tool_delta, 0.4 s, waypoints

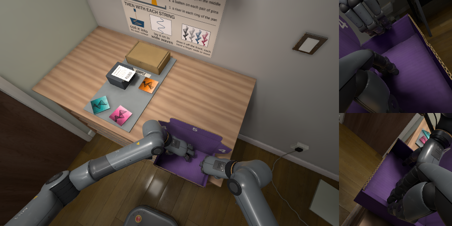R 142 702 76, 4 100 -1, -90 4 43, 0, tips 17 40 123, 24 54 125, 6 55 125, -13 52 122. L 19 759 157, 1 100 -6, -97 3 23, 88, tips 16 7 124, 28 -92 126, 6 -105 123, -17 -97 121. Base. Camera 1636, -3 89 45, 100 3 0

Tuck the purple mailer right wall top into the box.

R497498490500501500512t500491500i501509500m500507499r499510499 L499504519498502499485t501482503i500504500m500511502r500500500 B500500500
